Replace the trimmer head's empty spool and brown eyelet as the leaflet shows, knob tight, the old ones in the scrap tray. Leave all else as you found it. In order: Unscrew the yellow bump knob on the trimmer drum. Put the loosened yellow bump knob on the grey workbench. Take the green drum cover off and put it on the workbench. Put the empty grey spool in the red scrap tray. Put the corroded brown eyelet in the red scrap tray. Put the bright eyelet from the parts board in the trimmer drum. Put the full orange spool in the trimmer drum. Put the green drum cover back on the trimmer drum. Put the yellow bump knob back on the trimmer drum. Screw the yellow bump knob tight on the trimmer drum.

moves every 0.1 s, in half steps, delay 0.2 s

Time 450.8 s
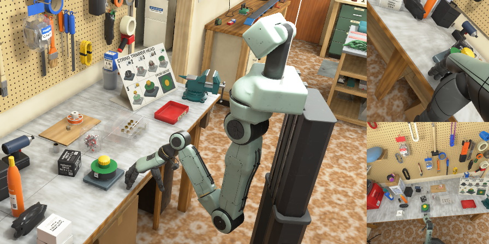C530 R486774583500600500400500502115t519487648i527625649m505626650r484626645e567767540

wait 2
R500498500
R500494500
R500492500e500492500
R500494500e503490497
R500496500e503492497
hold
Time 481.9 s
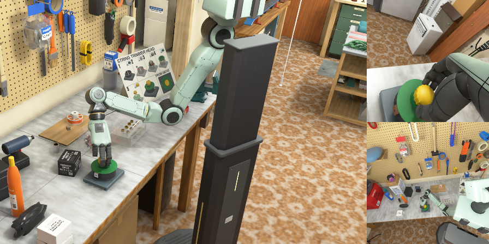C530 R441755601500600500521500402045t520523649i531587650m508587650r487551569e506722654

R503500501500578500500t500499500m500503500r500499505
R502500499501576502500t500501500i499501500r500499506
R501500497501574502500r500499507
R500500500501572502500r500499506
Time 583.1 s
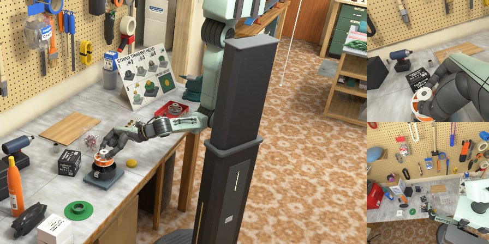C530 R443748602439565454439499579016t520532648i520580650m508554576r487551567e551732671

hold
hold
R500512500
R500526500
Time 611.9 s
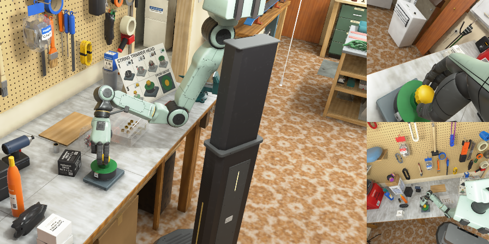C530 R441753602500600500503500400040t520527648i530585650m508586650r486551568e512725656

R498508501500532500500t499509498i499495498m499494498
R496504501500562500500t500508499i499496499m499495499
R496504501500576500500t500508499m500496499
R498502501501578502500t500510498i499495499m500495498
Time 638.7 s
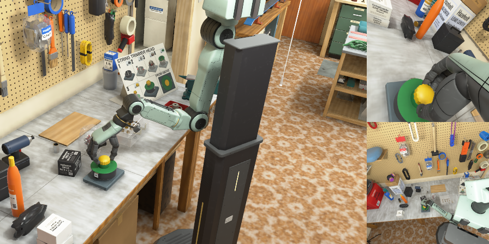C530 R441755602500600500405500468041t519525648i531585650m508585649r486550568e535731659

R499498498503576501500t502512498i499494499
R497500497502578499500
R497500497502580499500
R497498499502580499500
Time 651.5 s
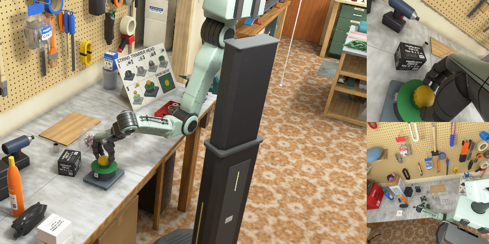C530 R441755602500600500432500573045t511523648i531588650m507586649r487552567e522725640

Rt505495500i500506500m501507500r500499507
Rt502498501m500502501r500499506
Rr500498505
R500486500
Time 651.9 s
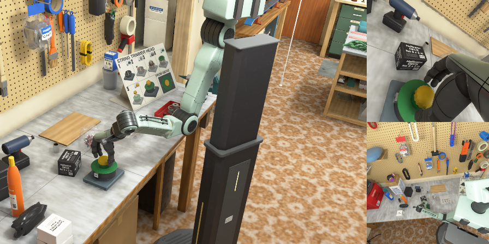C530 R441755601500600500432500573065t519514648i531598650m508598649r487550575e522725640

R500468500
R501464504498498505500t501501500
R501470508494496513500
R501478515492494520500
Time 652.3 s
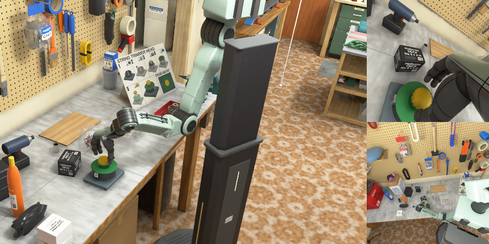C530 R441750602499600500432500573065t519514649i531598650m508598650r487548579e521725640

R504482522491492527500
R510482526490490531500
R512480527488490532500
R516476530488490530500
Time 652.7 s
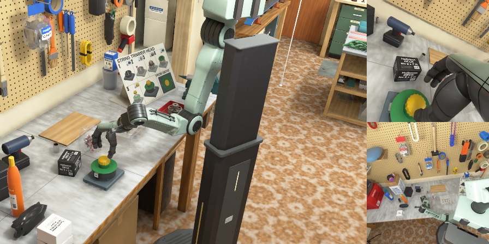C530 R441745605483598493428492569064t520515649i531598650m508598650r487548579e528728646

R519474534488490530500
R522474537486490531500
R527472539486490531500
R530470542488490530500
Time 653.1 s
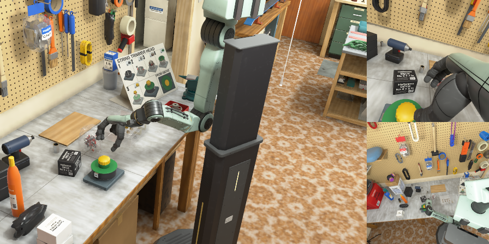C530 R444739611461591483426481565064t520515649i531598650m508598650r487548579e541732660

R531468544488490530500
R533468543486490531500
R534470545486490531500
R530476542485488529500
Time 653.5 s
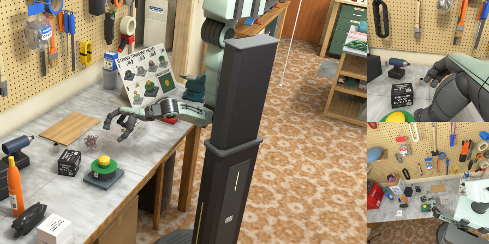C530 R451731621442576469427469561064t520515649i531598650m508598650r487548579e562730682

R527480537486488526500
R518488525490492519500
hold
R500502500499500503500
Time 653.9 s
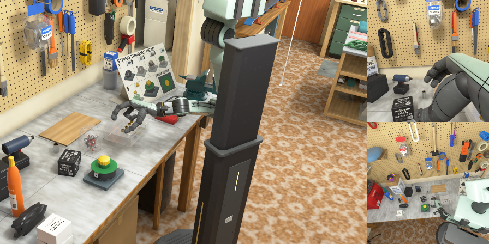C530 R456725628433562459429461558064t520515649i531598650m508598650r487548579e575724694

hold
hold
hold
hold
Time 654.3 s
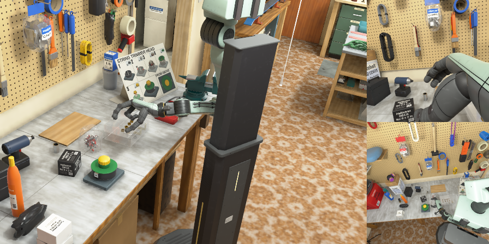C530 R456725628432560458429460558064t520515649i531598650m508598650r487548579e578723696

hold
hold
hold
hold
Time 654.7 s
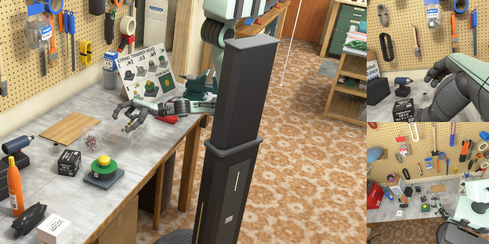C530 R456725628432560458429460558064t520515649i531598650m508598650r487548579e578723696

hold
hold
hold
hold
hold
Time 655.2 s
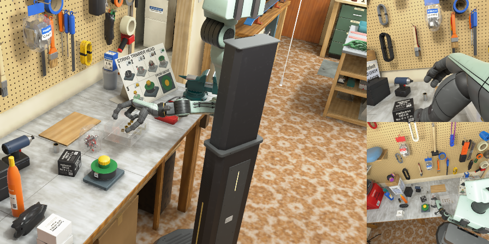C530 R456725628432560458429460558064t520515649i531598650m508598650r487548579e578723696

hold
hold
hold
hold
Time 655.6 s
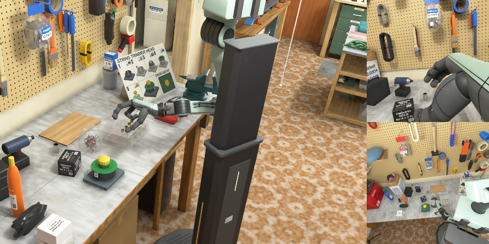C530 R456725628432560458429460558064t520515649i531598650m508598650r487548579e578723696

done
